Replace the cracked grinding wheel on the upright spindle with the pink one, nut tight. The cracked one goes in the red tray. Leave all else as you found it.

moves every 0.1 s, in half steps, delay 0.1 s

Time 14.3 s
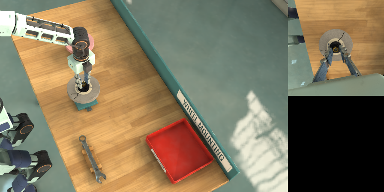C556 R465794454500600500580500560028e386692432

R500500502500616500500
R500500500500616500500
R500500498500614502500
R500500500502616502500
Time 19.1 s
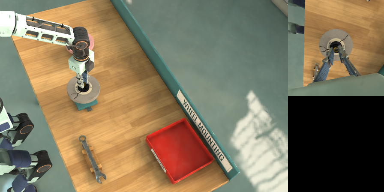C556 R465794454500600500542500591018e386692431

R500500500500456500500
hold
hold
R500500500500500500510
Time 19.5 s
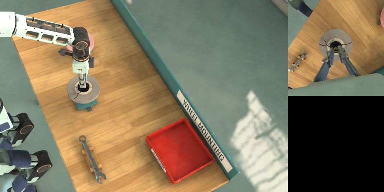C556 R465794454500600501503499600018e387692430

hold
hold
hold
R500500500500508500500
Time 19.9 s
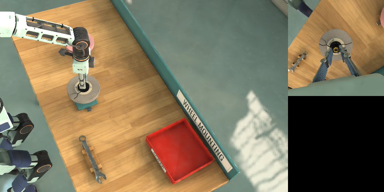C556 R465794454500600501502499600028e387692430

R500500500500550500500
R500500500500592500500
R500500500500612500500
R500500500500616500500
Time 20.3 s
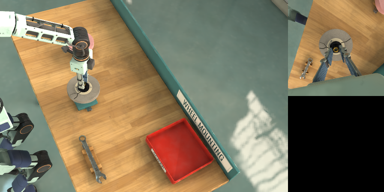C556 R465794454500600500547500588028e386692431

R500500500502616502500
R500500500502616502500
R500500500500616502500
R500500502500614500500
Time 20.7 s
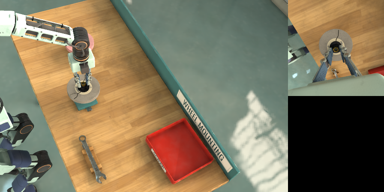C556 R465794454500600501598500521028e386692432

R500500502500616500500
R500500498500616502500
R500500500502616502500
R500500500502616500500
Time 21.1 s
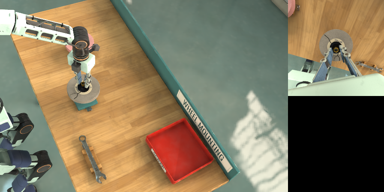C556 R465794454500600500579500438028e386692433

R500500500500616500500
R500500500500614502500
R500500500502614502500
R500500500502616500500
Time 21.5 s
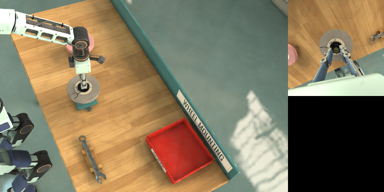C556 R465794454500600500514500401028e386692434

R500500500500618500500
R500500500500616502500
R500500500500614502500
R500500500500616500500
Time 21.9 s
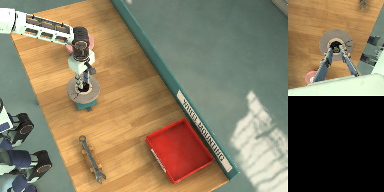C556 R465794454500600500425500433028e385692436

R500500502502616500500
R500500500502614500500
R500500498500616500500
R500500500500608502472
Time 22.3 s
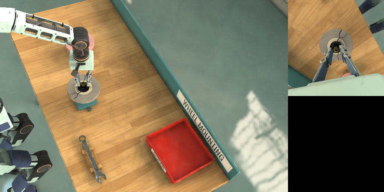C556 R465794454500600500401500514028e385692437

R500500500500568500500
R500500500500524500500
hold
hold
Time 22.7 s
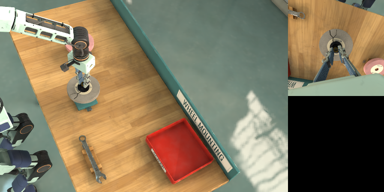C556 R465794454500600500415500553018e385692438

hold
R500500500500492500500
R500500500500452500500
R500500500500408500500
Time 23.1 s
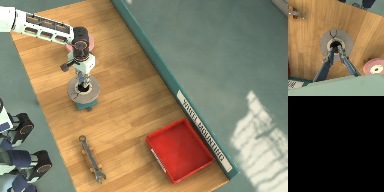C556 R465794454500600500411500546018e385692437

R500500500500388498500
R500500500500386498500
R500500500500384498500
R500500500498384498500
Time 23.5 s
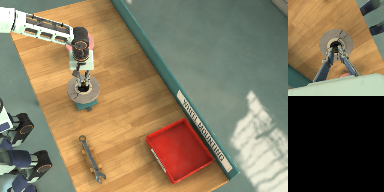C556 R465794454500600501406500466018e385692436

R500500500498384498500
R502500500500384500500
R502500500500384500500
R500500500498384498500
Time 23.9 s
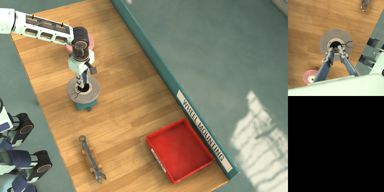C556 R465794454500600501456500410018e385692435

R500500500498384498500
R502500500500386498500
R502500500500384500500
R502500500498384498500
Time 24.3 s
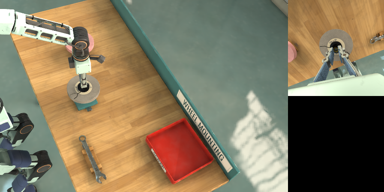C556 R465793454500600501550501413018e386692433

R500500500498384498500
R500500500500384498500
R500500500500384498500
R500500500498382498500
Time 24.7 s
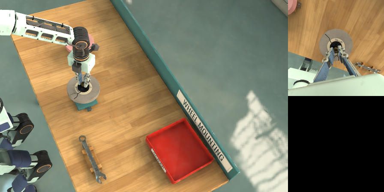C556 R465793454500600501596501471018e386692433

R500500500498384498500
R500500500500384498500
R500500500500384498500
R500500500500384498500
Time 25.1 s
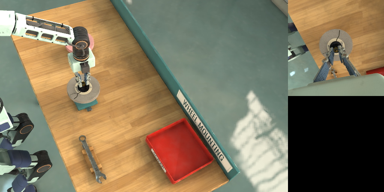C556 R465793454500600500584500555018e386692431

R500500500500384498500
R500500500500390498500
R500500500500432498500
hold
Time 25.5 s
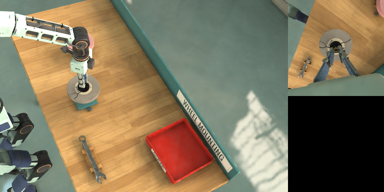C556 R465793454500600501507499600018e386692430

hold
R500500500500500500500
hold
R500500500500500500510
hold
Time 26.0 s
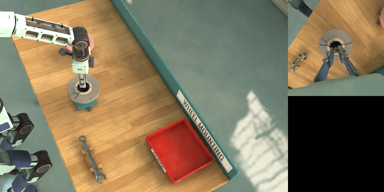C556 R465793454500600501503499600019e386692430

hold
hold
R500500500500508500500
R500500500500548500500
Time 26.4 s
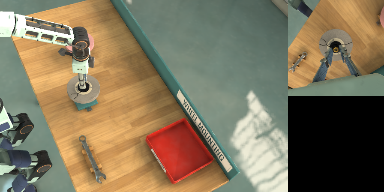C556 R465793454500600501503499600028e386692430

R500500500500592500500
R500500500500612502500
R500500500500614502500
R500500500500618500500
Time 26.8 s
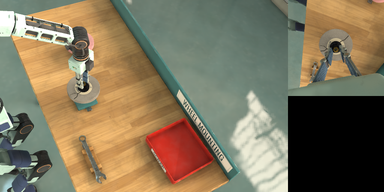C556 R465793454500600500556500583028e386692431

R500500502502618500500
R500500500502616500500
R500500500500616502500
R500500500500614502500
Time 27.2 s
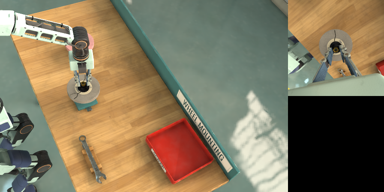C556 R465793454500600500600500498028e386692432

R500502500502616500500
R500500500502616500500
R500498500500616502500
R500500500500616502500
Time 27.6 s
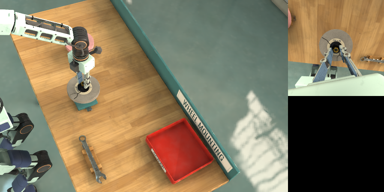C556 R465793454500600500564500423028e385692433

R500502500502616500500
R500500500502616500500
R500500500502618502500
R500500500500616502500
